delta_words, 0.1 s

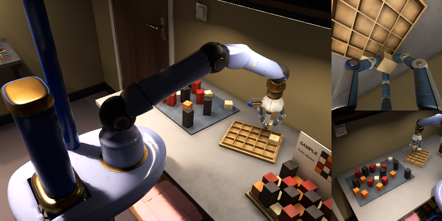R 424 736 963, 6 99 11, 49 -12 86, 36, tips 0 -24 145, 24 12 146, -25 12 146. Base. Camera 817, -1 57 82, 100 2 0

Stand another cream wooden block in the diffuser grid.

R down 3 near 1 tipaway 0 close 15t500506498i485496494m515496494
